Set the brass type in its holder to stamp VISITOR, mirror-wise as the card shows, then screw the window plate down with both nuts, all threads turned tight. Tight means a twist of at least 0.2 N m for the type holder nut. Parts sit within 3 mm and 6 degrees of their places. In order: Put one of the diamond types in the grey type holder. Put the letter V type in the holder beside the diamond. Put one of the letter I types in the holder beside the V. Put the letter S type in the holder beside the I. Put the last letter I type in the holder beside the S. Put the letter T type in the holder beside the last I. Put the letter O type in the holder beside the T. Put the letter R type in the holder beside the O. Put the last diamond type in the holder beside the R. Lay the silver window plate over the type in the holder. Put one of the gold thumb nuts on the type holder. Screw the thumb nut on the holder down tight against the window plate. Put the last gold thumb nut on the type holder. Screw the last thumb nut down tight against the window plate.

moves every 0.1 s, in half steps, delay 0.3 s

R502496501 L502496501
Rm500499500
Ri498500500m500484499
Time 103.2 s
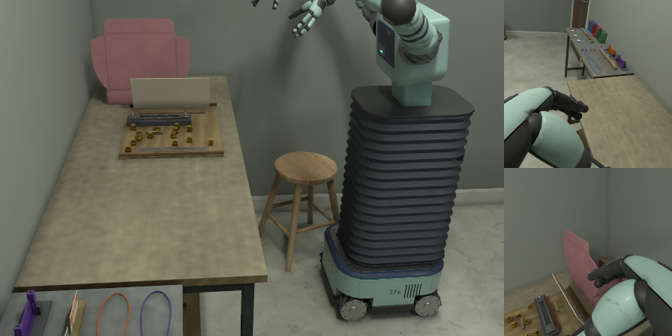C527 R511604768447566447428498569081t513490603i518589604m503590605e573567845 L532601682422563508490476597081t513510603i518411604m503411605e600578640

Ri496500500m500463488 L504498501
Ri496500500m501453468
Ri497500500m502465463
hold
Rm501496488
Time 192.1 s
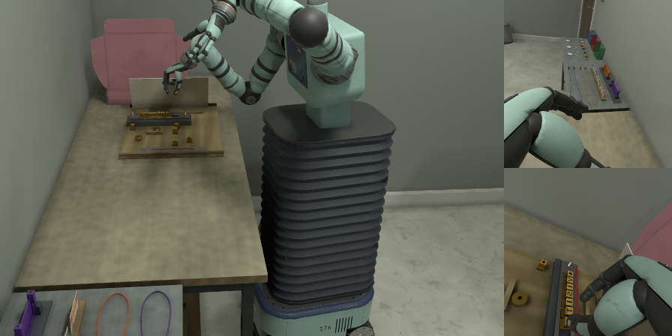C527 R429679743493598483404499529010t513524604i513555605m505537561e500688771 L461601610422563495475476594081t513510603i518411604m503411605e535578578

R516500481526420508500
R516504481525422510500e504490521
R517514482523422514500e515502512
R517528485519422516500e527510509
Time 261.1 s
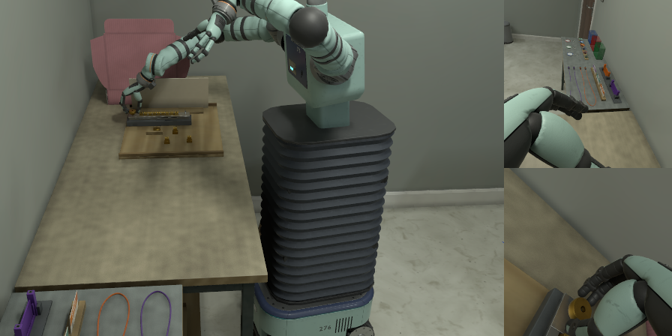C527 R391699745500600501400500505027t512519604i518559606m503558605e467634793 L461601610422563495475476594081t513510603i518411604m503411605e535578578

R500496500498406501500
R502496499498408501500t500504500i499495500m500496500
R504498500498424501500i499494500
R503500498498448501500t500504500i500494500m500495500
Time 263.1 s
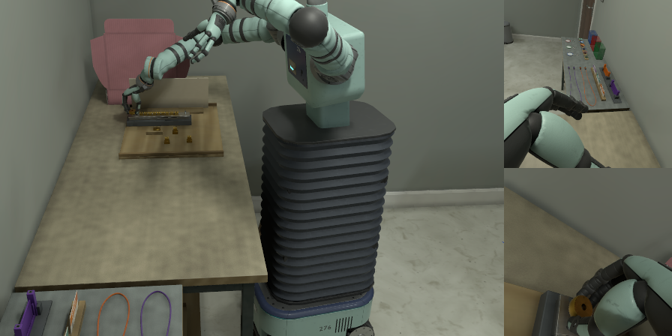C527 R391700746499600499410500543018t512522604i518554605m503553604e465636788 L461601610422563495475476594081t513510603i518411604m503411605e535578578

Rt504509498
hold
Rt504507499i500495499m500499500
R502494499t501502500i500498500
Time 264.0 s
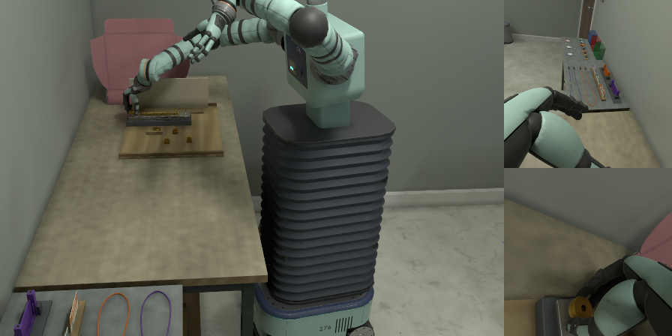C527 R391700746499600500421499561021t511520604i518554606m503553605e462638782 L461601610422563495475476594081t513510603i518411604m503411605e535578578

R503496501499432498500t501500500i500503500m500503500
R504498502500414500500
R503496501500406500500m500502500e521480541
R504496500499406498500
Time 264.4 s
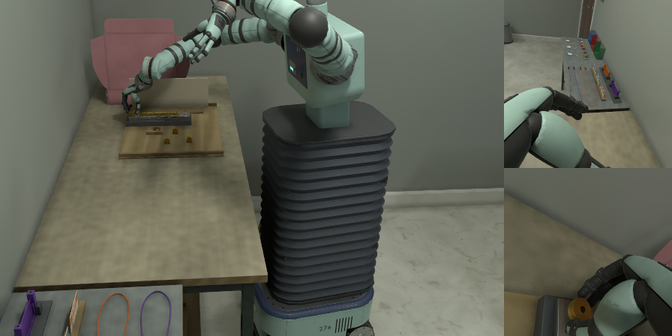C527 R391699745500600500409500540026t511519604i518557606m503556605e464637786 L461601609422563495475476594081t513510603i518411604m503411605e535578578

R503496501497410499500t501500500
R501496502498412501500
R501496502498412501500
R502496499498412501500t500501500i500497499
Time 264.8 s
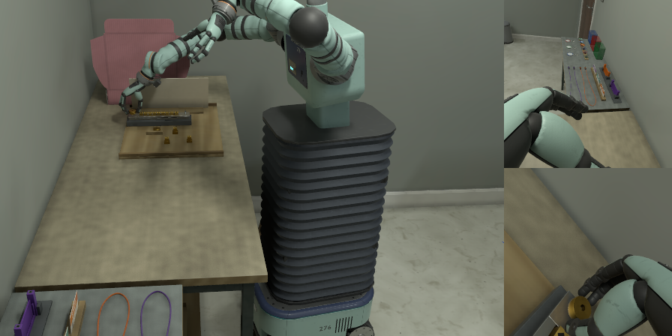C527 R391700745501600501404501472027t512519604i518559606m503559605e469633795 L461601610422563495475476594081t513510603i518411604m503411605e535578578

R502498499498422501500t500505500i500493499m501496500
R504500500498436501500
R505500497501460502500t500504500i499500500m500496500
Rt500499500i500501500m500496500
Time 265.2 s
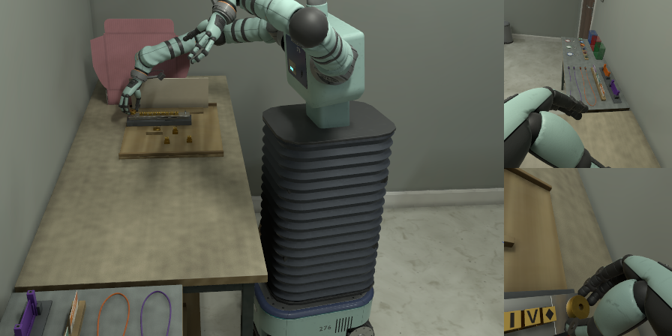C527 R391700746500600500441500419026t513520604i518557605m503559605e469637794 L461601610422563495475476594081t513510603i518411604m503411605e535578578

R504498500500512500500m500496501
R503498501500538500500t500501500i500499500m500501501
R501498502502562499500t501506499i500496499m500500499
R501496502500580500500t501510498i500494498m500499498
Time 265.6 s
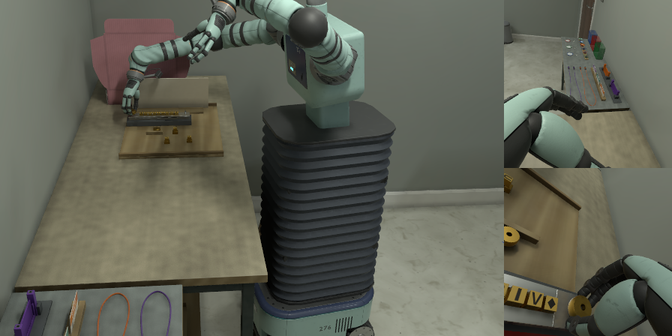C527 R391700745500600500461500408022t512521605i518557605m503554605e466641788 L461601610422563495475476594081t513510603i518411604m503411605e535578578

R503496498498584501500
R505496497498582501500m500498500
R502496496500584500500m500498500
R501496497500590500500i499494499
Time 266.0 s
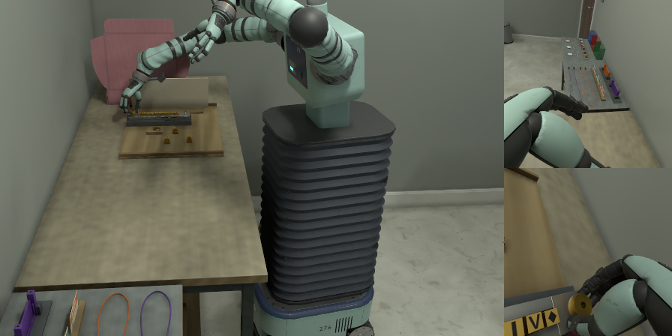C527 R391701746501600501421501438019t512523604i518556605m503554605e469635795 L461601610422563495475476594081t513510603i518411604m503411605e535578578

R501494497501594502500t503507498e478510464
R499494498501596502500
R499496498501590502500
R499494498501574502500
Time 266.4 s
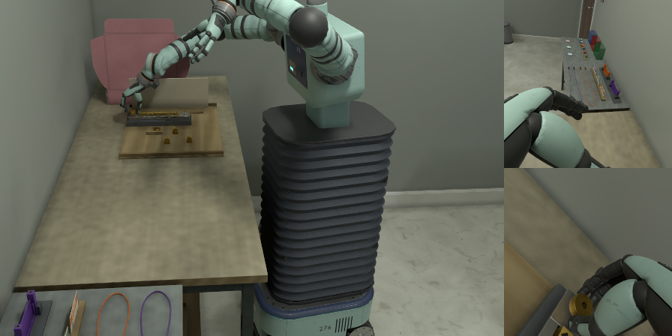C527 R391701746501600500400501499018t511524604i518556605m503554605e468632794 L461601610422563495475476594081t513510603i518411604m503411605e535578578

R500494500502550499500t502506499i500498499
R502494499502524499500t501501500i501500500m500501500
R502492499t501500500i500501500
Rt501499500i500502500m500502500
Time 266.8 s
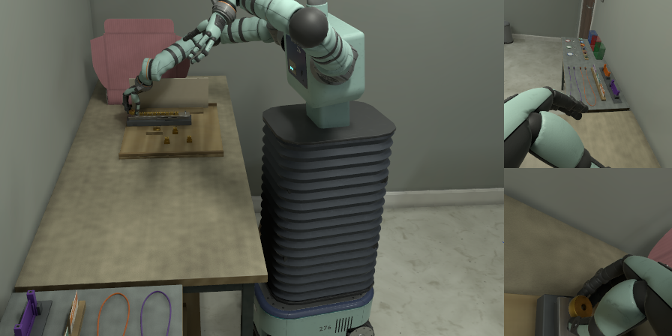C527 R391700746499600499417500556019t511522604i518554605m503553605e463635785 L461601610422563495475476594081t513510603i518411604m503411605e535578578

R503494501500492500500t501499500i500503500m500502500
R503494501500472500500t500498500i500503500m500503500
R503494501502448499500t500498500
R503496501499426498500t500499500m500503500e518484541
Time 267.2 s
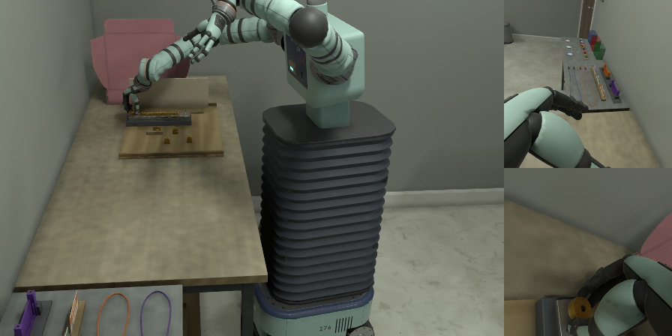C527 R391700745499600500420500560023t511520604i518556605m503555605e462635782 L461601610422563495475476594081t513510603i518411604m503411605e535578578

R503498501499412498500t501500500i500501500
R504496500500406500500
R504496500500406500500t502501500m500501500
R503498501497410499500
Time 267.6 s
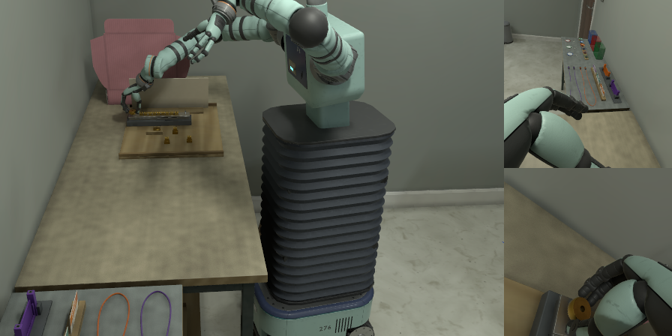C527 R391700745500600500402500520027t511519604i518558605m503558605e465633789 L461601610422563495475476594081t513510603i518411604m503411605e535578578

R501496502498414501500t501500500
R499494503498414501500
R500496500498416501500t500502500i500499500m500498500
R503498498498426501500t500505500i500496500m500495500
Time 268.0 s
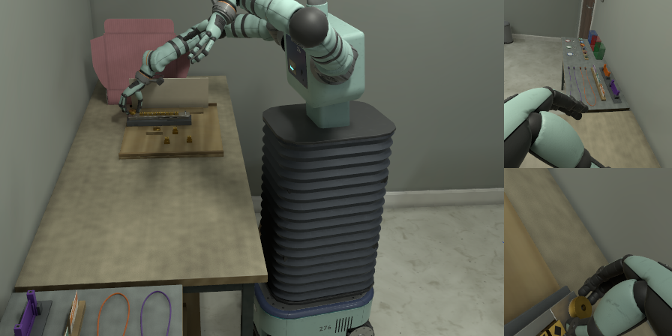C527 R391700746501600501412501452027t513520604i518559605m503559605e469630795 L461601610422563495475476594081t513510603i518411604m503411605e535578578

R503500498498442501500
R503500498500466500500t500505500i500496500m500495500
R503498498500490500500t500499500i500501500m500495500
R504498500501518502500m500495500
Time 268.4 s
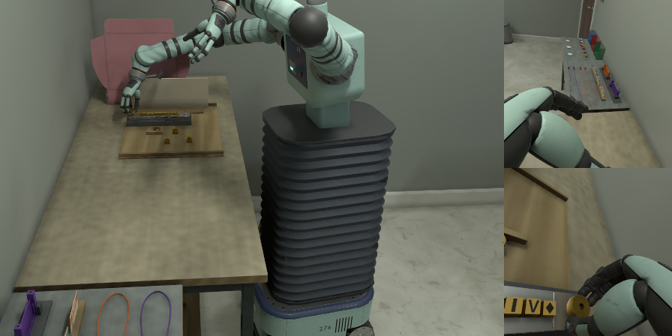C527 R391700746500600500454500411022t513522604i518557605m503556605e467638791 L461601610422563495475476594081t513510603i518411604m503411605e535578578

R503498501503542501500t500504499i500499500m501500500
R503498501502566499500t501509498i499495499m500500499
R503498501500582500500t501511498i499494499m500498499
R503496498498586501500m500497499
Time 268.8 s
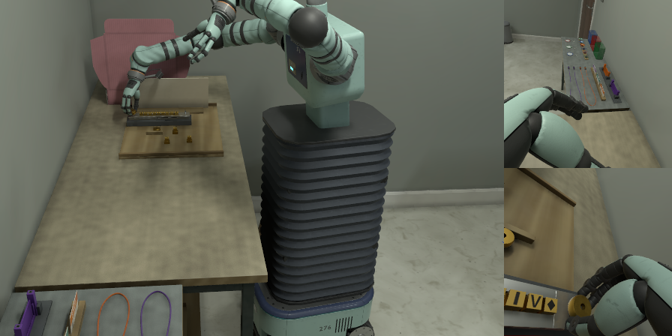C527 R391700746500600500453500412021t513521605i518557605m503552606e467639789 L461601610422563495475476594081t513510603i518411604m503411605e535578578

R503496498498584501500m500497499e492464498
R502498496500586500500t502508498
R501496497500590500500
R499496498500594500500t503508498
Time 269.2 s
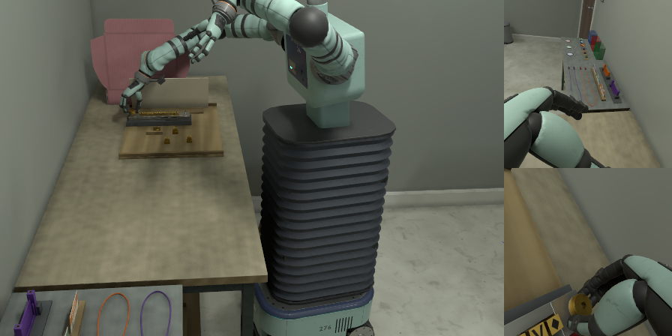C527 R391700746500600501415501447018t512524604i517556605m503553606e469631795 L461601610422563495475476594081t513510603i518411604m503411605e535578578

R499496498501596502500
R499496498501586502500
R499496498501568502500
R502496499502546499500
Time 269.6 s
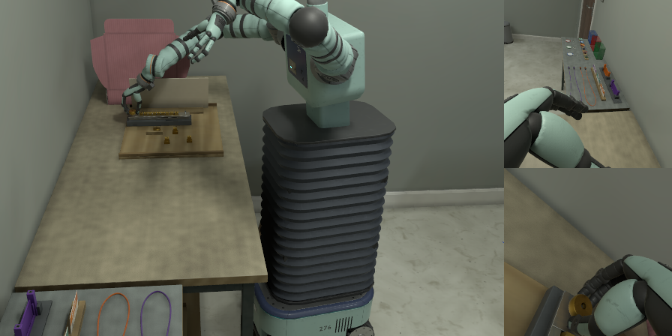C527 R391701746501600499402501521018t511523604i517555605m503553605e466630791 L461601610422563495475476594081t513510603i518411604m503411605e535578578

R502496499502522499500
R500496500
hold
hold
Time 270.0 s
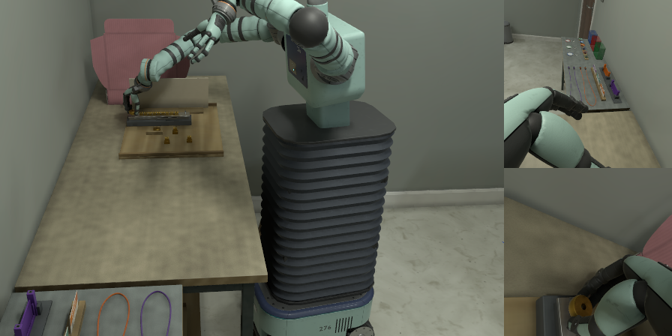C527 R391700746500600499421500561019t511522604i517555605m503553605e462633782 L461601610422563495475476594081t513510603i518411604m503411605e535578578

hold
Rt505510498e505526497
R501496497e512548500
Re514556496
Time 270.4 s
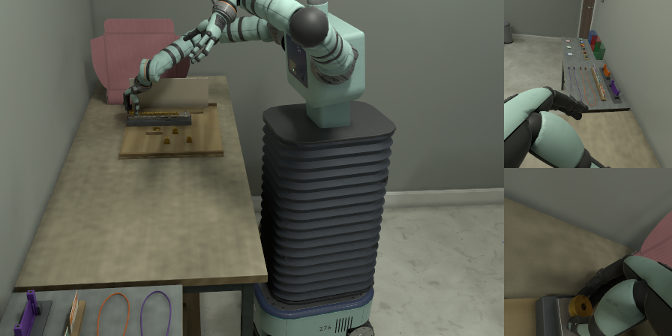C527 R391700746499600500421500562019t511522604i517555605m503553605e461634782 L461601610422563495475476594081t513510603i518411604m503411605e535578578

Re516556492
Re516554488
Re515548486
R500498500
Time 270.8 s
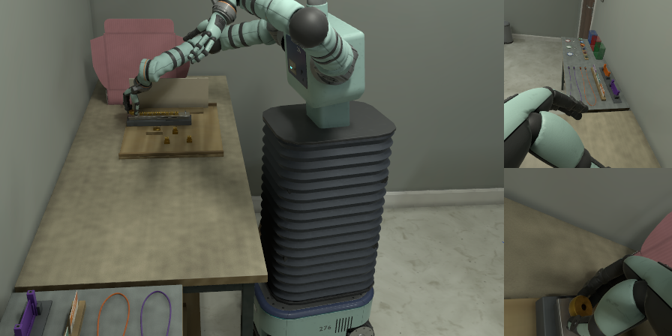C527 R391700746500600500421500562019t511522605i517555605m503553605e463642782 L461601610422563495475476594081t513510603i518411604m503411605e535578578

hold
hold
R500496500t503506499i500498499m500499499
R500494500t500501500i500499500m500499500
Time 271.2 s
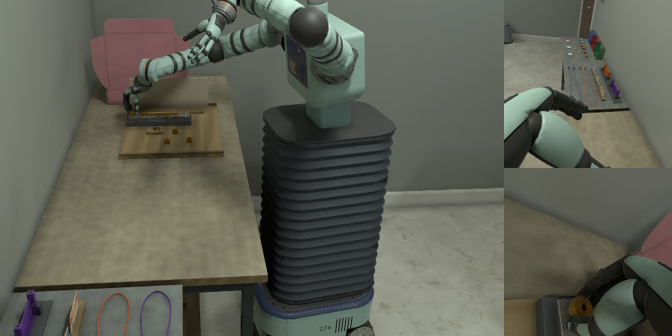C527 R391700746499600500421500562019t512522605i517554605m503553605e466650781 L461601610422563495475476594081t513510603i518411604m503411605e535578578

Rt500499500i500501500m500501500
R503494501500496500500t500499500i500502500m500502500
R504494500502476499500t501499500i500503500m500503500
R504494500501454497500t501498500i500504500m500503500
R504496502499430498500t501497500m500503500
R504498502500410500500t500498500m500504500
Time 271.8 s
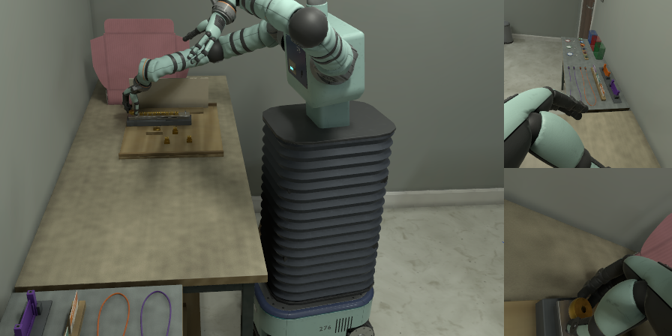C527 R390700745499600500420499561022t511520605i517555605m503554605e467650781 L461601610422563495475476594081t513510603i518411604m503411605e535578578

R504496502500402500500t501500500m500503500
R503496501499402498500
R503498501497402499500
R503498501498402501500
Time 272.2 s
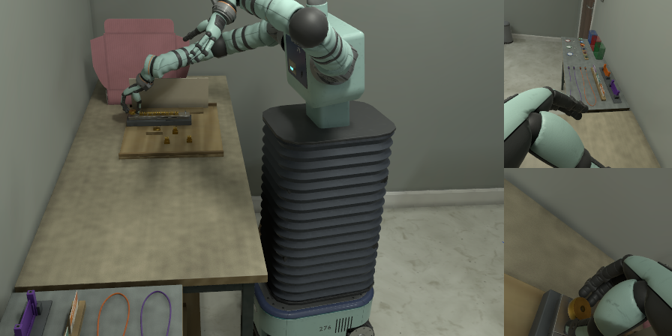C527 R391700745500600501401500514028t512518605i517559605m503558605e471647791 L461601610422563495475476594081t513510603i518411604m503411605e535578578

R502496503498404501500
R501494502497406499500t500505499i501498500m501497500
R502496499498420501500t500507499i501496500m501495500
R503500498501440502500t500506500i500496500m500495500
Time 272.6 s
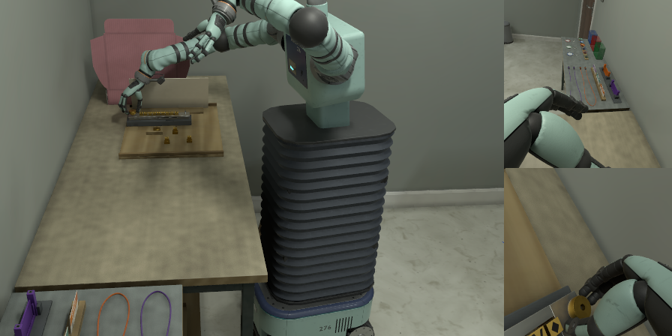C527 R391700745500600501418501443028t512519605i517559605m503560605e472644795 L461601610422563495475476594081t513510603i518411604m503411605e535578578

R503500498501466502500t500504500i500498500m500495500
R503498498500494500500t500498500i500501500m500495500
R504498500502522499500t500502500i500499500m500499500
R503498501502546499500t500507498i500497499
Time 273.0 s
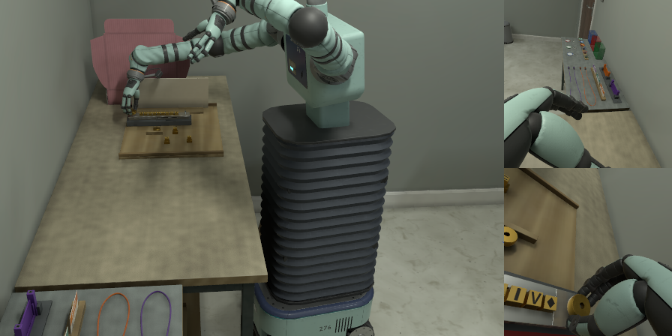C527 R391700746500600500465500406021t513523604i518557605m504556605e467646785 L461601610422563495475476594081t513510603i518411604m503411605e535578578

R503498501500572500500t501511497i500494498m500498498
R503498498500590500500
R503496498498596501500t502508498i499495499m500497499
R502496496498596501500
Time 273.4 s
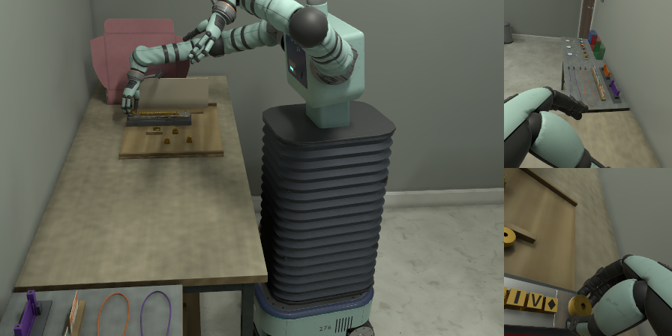C527 R391700746500600500458500409021t512522605i518557605m503554606e469646788 L461601610422563495475476594081t513510603i518411604m503411605e535578578

R500496496499598503500
R501496497501600502500t503508499
R501496497500598500500
R499496498501596502500
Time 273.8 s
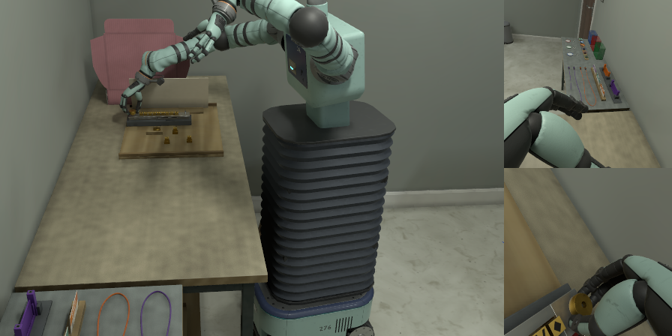C527 R391701746501600500407501464018t511524604i518556605m503554605e472642796 L461601610422563495475476594081t513510603i518411604m503411605e535578578

R499496498503580501500
R499496498503560501500t503507498i500497499m500499499
R500494500502534499500t501503500i500499500m500499500
Rt501500500i500501500m500501500
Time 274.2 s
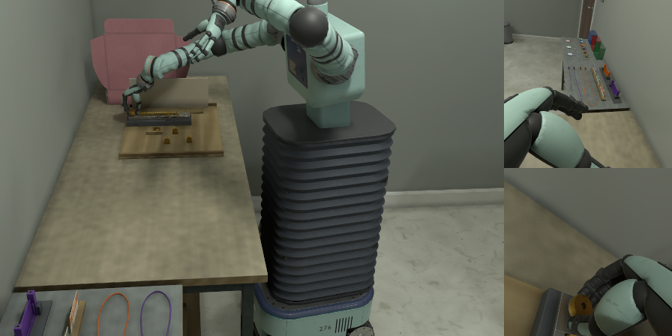C527 R391701746500600499404501528018t511523605i517555605m503553605e469647788 L461601610422563495475476594081t513510603i518411604m503411605e535578578

R500494500t501499500i500502500m500501500
R502494499500496500500t501499500i500503500m500503500
R502494499501478502500t501499500i500503500m500503500
R503494501501454502500t501497499i500503500m500504500
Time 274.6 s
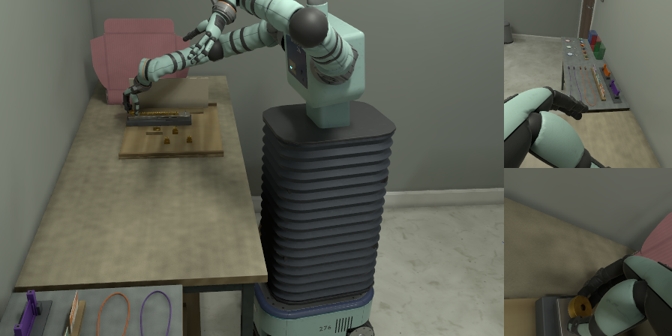C527 R391700746500600499421500561020t510522605i517555605m503553605e466649781 L461601610422563495475476594081t513510603i518411604m503411605e535578578

R504496502500428500500i500501500
R503496501499410498500m500503500
R504496500499404498500t501500500
R504496500500402500500
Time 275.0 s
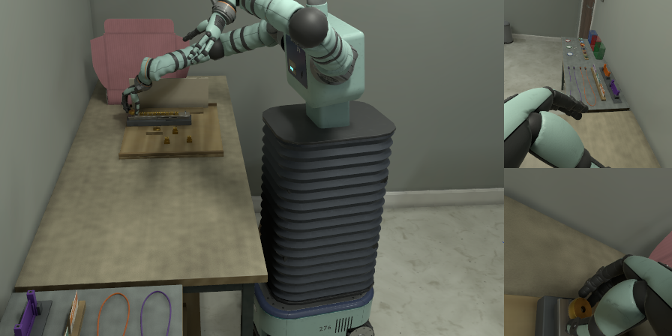C527 R391700745499600500411499546025t511520605i517559605m503556605e468648785 L461601609422563495475476594081t513510603i518411604m503411605e535578578

R503496501500400500500
R502496503498402501500
R501494502498402501500
R500494500498404501500t501503500i500499500m501497500
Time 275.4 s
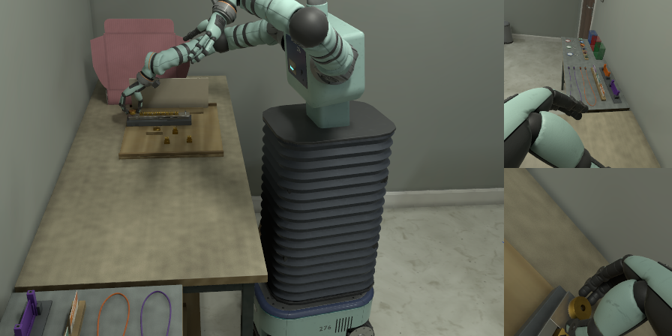C527 R391700745501600500403501477027t512519604i517559605m503559605e472643795 L461601610422563495475476594081t513510603i518411604m503411605e535578578

R502498499498420501500t501505500i500496500m501495500
R503500498498440501500m500495500
R503500498500468500500t500504500i500496500m500495500
R504498500500494500500t500499500i500501500m500495500
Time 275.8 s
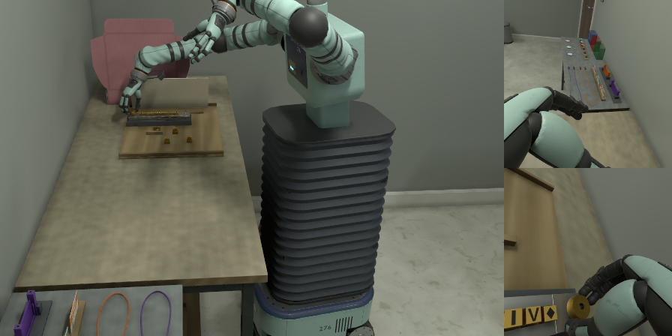C527 R391700746500600501437501423027t512519604i517559605m503559605e470645791 L461601610422563495475476594081t513510603i518411604m503411605e535578578

R503498501503522501500t500501500i501500500m500499500
R503498501503546501500t500506498i500497499m500499499
R503498501500572500500t501510498i500494499m500499499
R503498501500590500500t501509498m500498499
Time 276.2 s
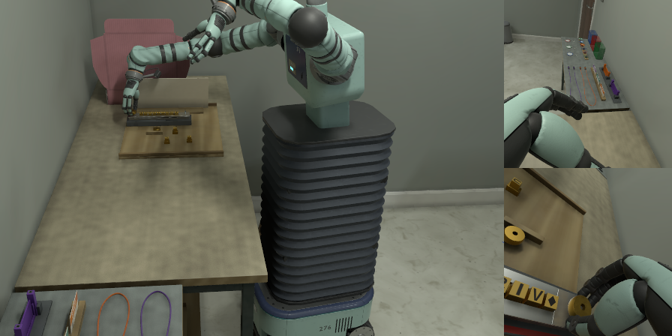C527 R391700745500600499469499405021t513522605i517556605m503554605e466646784 L461601610422563495475476594081t513510603i518411604m503411605e535578578

R503496498498596501500m500497499
R502496496498596501500
R502496496498598501500
R501496497500600500500t503507499
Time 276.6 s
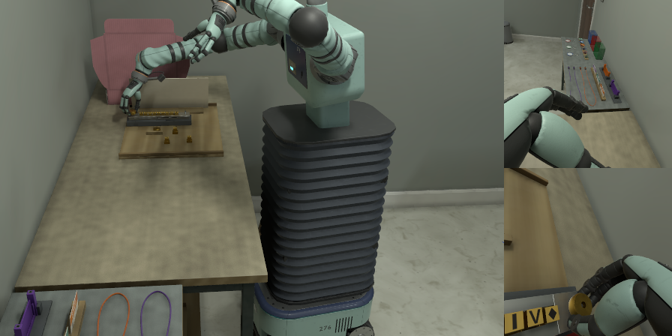C527 R391701746501600501426501433018t512524604i518556605m503554605e471643794 L461601610422563495475476594081t513510603i518411604m503411605e535578578

R499496498500600500500
R499496498501596502500
R501496497503580501500
R501496497503560501500t504509498m500499499e478508450
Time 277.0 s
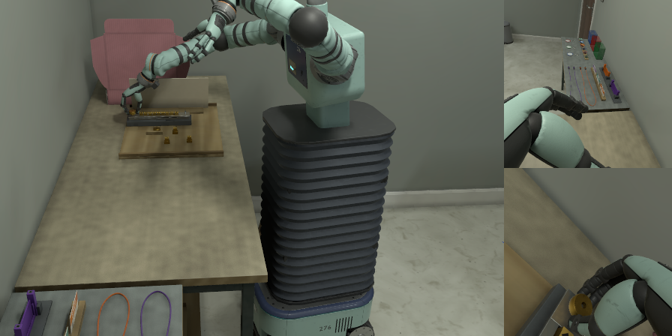C527 R391701746501600499400501501018t511524604i518555605m503553605e471643793 L461601610422563495475476594081t513510603i518411604m503411605e535578578

R500496500502534499500
hold
R502496499500502500500
hold
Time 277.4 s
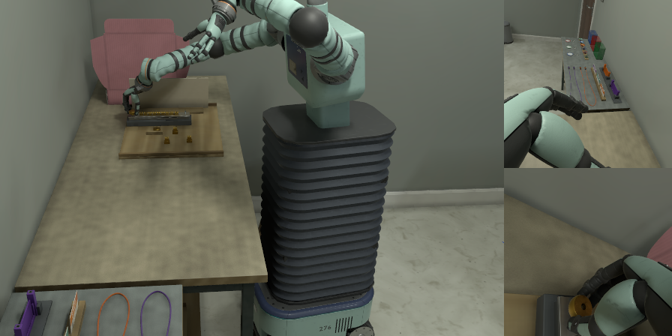C527 R391701746499600500418500558018t511523605i518555605m503553605e466647783 L461601610422563495475476594081t513510603i518411604m503411605e535578578

Rt505509498
Rt504507498i500498499m500499500
Rt501502500i500499500
R500494500t500499500i500501500m500501500
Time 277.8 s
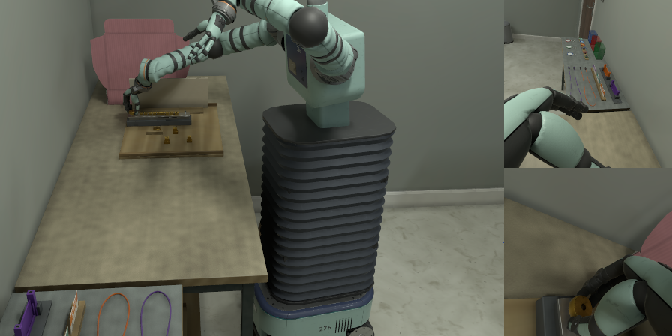C527 R391701746499600500421499562018t511523605i518554605m503553605e465647782 L461601610422563495475476594081t513510603i518411604m503411605e535578578

Rt500499500i500501500m500502500
R502494499501496497500t500499500i500502500m500503500
R502494499502476499500t500498500i500503500m500503500
R503494501500454500500m500503500
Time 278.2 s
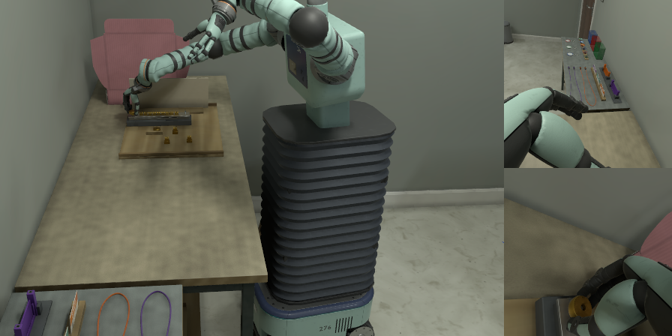C527 R391700746499600500421499561020t511521605i518555605m503553605e465647782 L461601610422563495475476594081t513510603i518411604m503411605e535578578

R504496502500430500500t500498500
R503496501499412498500t501499500i500501500m500502500
R503496501499404498500t502500500i500501500m500502500
R504496500498400501500
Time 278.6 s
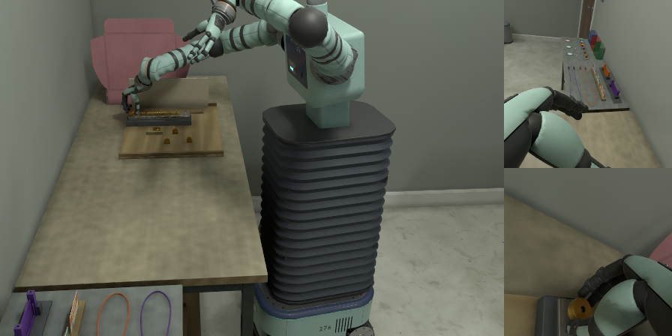C527 R391700745500600500411500546025t511519605i518558605m503556605e467645786 L461601609422563495475476594081t513510603i518411604m503411605e535578578

R504496500498400501500t501501500
R502496503498402501500
R499496503498404501500t500499500
R500496500498406501500t500504500i500498500m500498500
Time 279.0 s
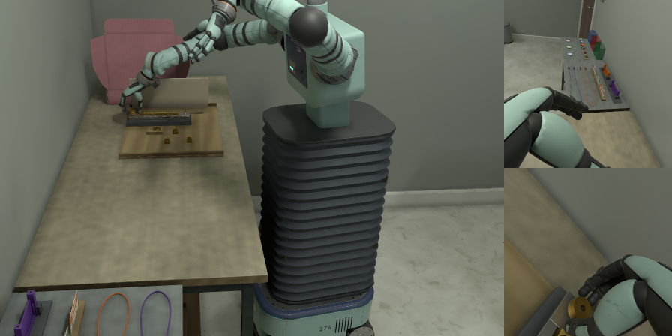C527 R391700745500600501403501476027t512519605i518559605m503559605e471641795 L461601610422563495475476594081t513510603i518411604m503411605e535578578

R503498498500420500500t500506500i500496500m500496500
R503498498500440500500i500496500m500496500
R503498498500466500500t500505500i500498500m500496500
R503500498500494500500t500500499i500501500m500496501
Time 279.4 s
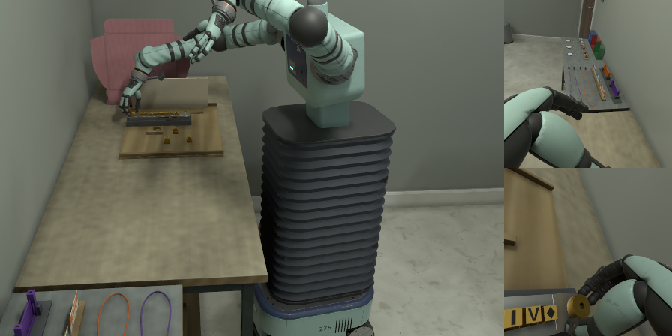C527 R391700746500600500444500417026t512520605i518559605m503559605e469644791 L461601610422563495475476594081t513510603i518411604m503411605e535578578

R504500500500522500500m500498500
R503498501500546500500t500507498i500497499m501500499
R501498502501572502500t501511498i499494499m501499499
R502496499501590502500t501511498i499493499
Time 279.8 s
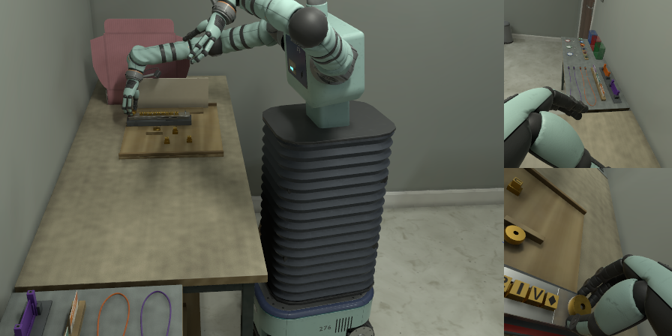C527 R391700746500600500469500405021t513523605i518557605m503555605e466645784 L461601610422563495475476594081t513510603i518411604m503411605e535578578

R505496497500594500500m500498499
R502496496497594499500
R500496496498594501500t504508498
R501496497500598500500
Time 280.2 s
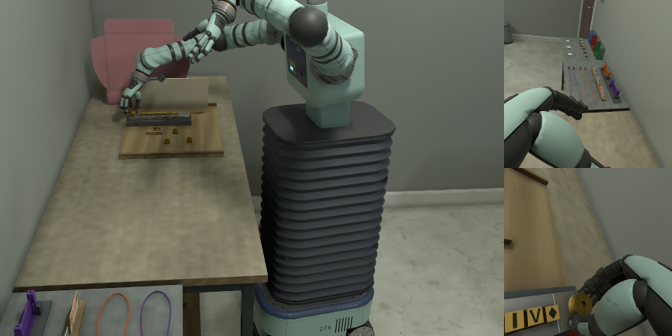C527 R391701746500600501432501427018t512524604i518556605m504554605e471642795 L461601610422563495475476594081t513510603i518411604m503411605e535578578

R499496498500600500500
R499496498501598502500e471518442
R499496498501582502500
R499496498503562501500t504508498i500497499m500499500
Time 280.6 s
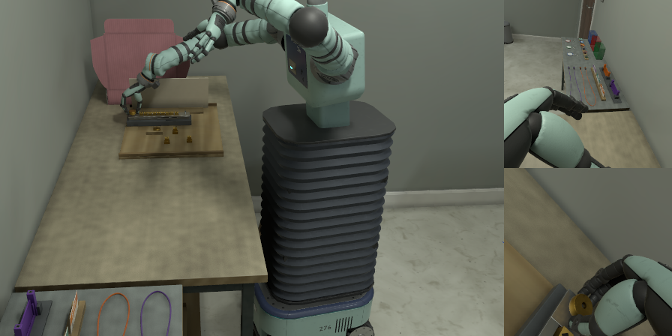C527 R391701746501600499400501499018t511524604i517556606m503554605e470641794 L461601610422563495475476594081t513510603i518411604m503411605e535578578

R500496500502536499500t501503500i500499500m500499500
R500494500502514499500t501500500i500501500m500501500
Rt501499500i500502500
R503494501502498499500t501499500i500502500m500502500
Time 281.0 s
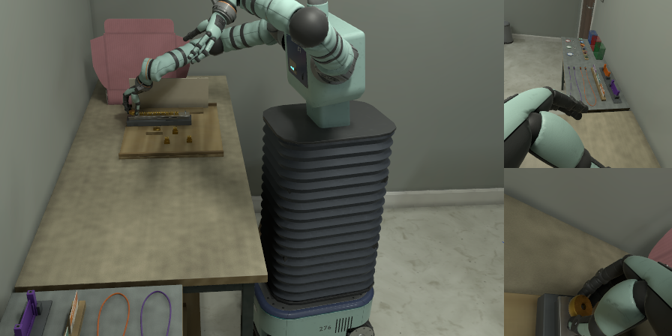C527 R391701746499600499418500557018t511523605i517555605m504553604e465644783 L461601610422563495475476594081t513510603i518411604m503411605e535578578

R503494501500480500500t501499500i500503500m500503500
R503494501500456500500t501498500i500503500m500503500
R503494501499430498500
R503496501499412498500
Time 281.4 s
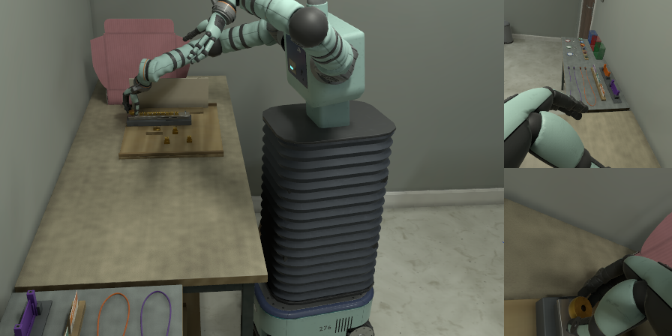C527 R391700745499600500421500561022t510521605i517557605m503555605e465644782 L461601610422563495475476594081t513510603i518411604m503411605e535578578

R503498501500404500500m500501501
R503498501500402500500t501500500
R503496501500404500500
R504496502498406501500m500501500
